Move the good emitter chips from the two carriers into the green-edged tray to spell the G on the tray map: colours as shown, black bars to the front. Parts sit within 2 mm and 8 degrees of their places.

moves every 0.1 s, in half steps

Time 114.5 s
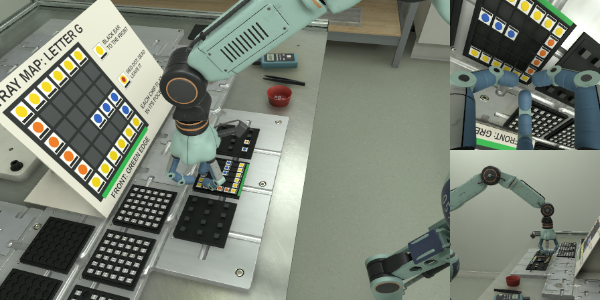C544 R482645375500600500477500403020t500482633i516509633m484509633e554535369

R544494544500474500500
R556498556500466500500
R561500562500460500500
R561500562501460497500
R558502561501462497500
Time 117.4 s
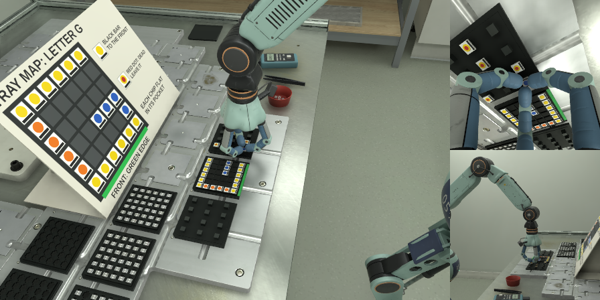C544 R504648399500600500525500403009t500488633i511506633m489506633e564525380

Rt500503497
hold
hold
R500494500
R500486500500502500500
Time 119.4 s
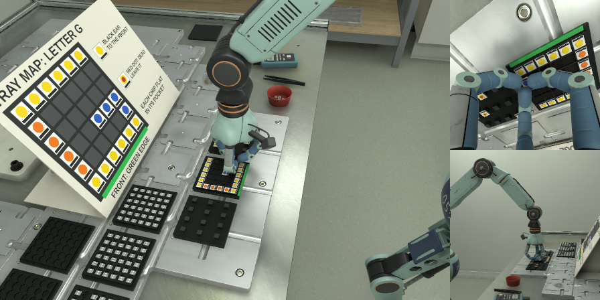C544 R500649389500600500403500474009t500487633i511506633m489506633e562527375

R500504500
R500502500
hold
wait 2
Rt500501499i497499498m502499499
Rt500499500i499500500m501500500
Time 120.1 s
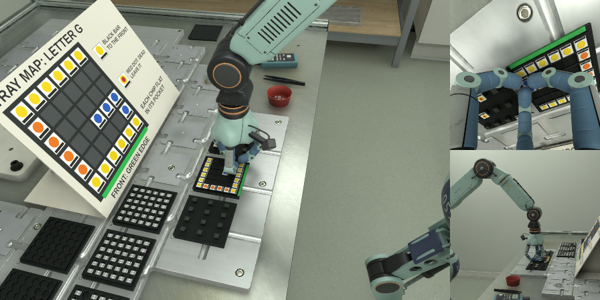C544 R500649389500600500403500474009t500487633i511506633m489506633e561527375

Rt500498500i502501500m498501500
Rt500497500i503502500m497502500
hold
hold
R500494500
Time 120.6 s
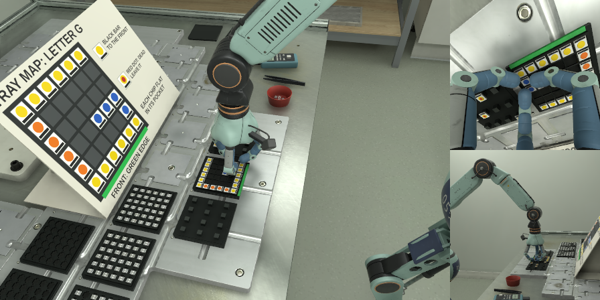C544 R500649389500600500403500474015t500484633i513508633m486508633e561527375

R500482500
R500466500
R500448500
R500436500
R500432500
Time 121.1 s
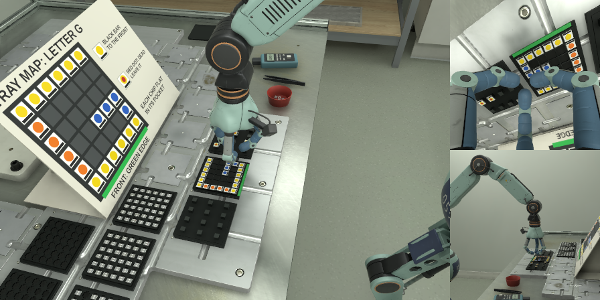C544 R500640389500600500403500474016t500484633i514508633m486508633e566522374

R500438500
R500450500
R500462500
R500478500
R500490500500502500500
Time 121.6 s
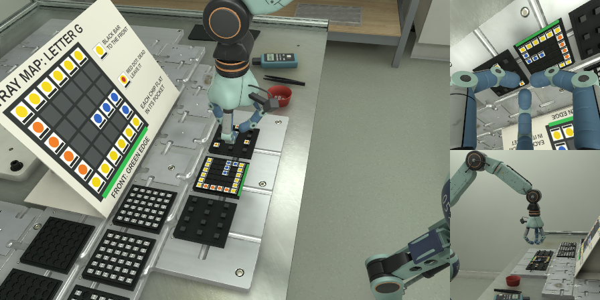C544 R500626389500600500403500474016t500484633i514508633m486508633e571517373

hold
R500500500
hold
hold
R508494499t500489500i510506500m490506500
R520486495t500483501i515509501m485509501
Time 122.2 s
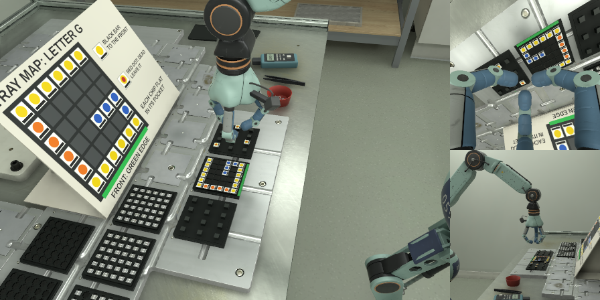C544 R501625389500600500403500475027t500478633i518511633m482511633e572516373

R536474492
R552464490m493504501
R562456487
R564454486
R564454486
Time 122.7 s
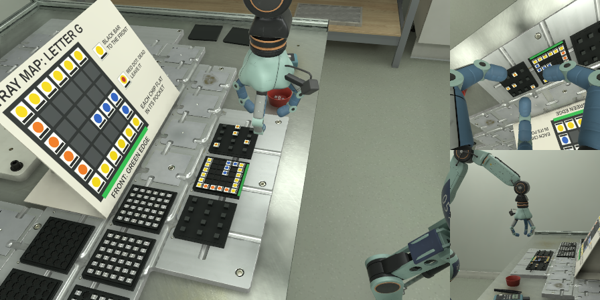C544 R516614386499600500403499475049t500467634i528517634m472516634e586506370

R558458487
R542470492
R526482495
R510492498
hold
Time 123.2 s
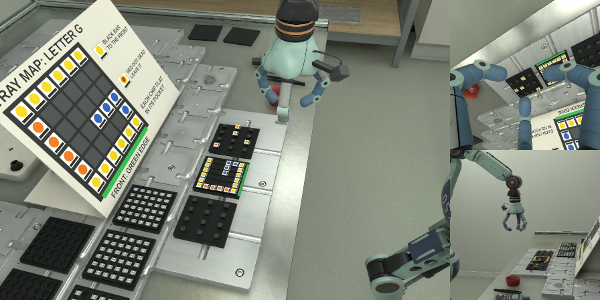C544 R524608384500600500403500475050t500467634i529517634m472516634e597500367

R500500500
hold
hold
hold
hold
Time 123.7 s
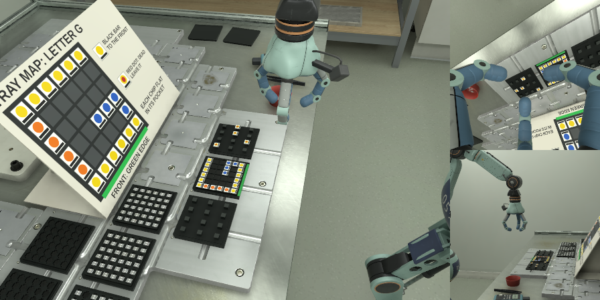C544 R524608384500600500403500475050t500467634i529517634m472516634e597500367

hold
hold
hold
hold
hold
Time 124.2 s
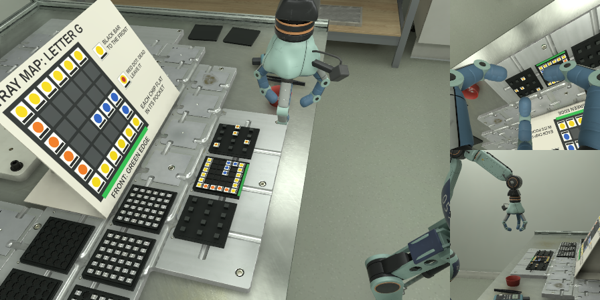C544 R524608384500600500403500475050t500467634i529517634m472516634e597500367

done
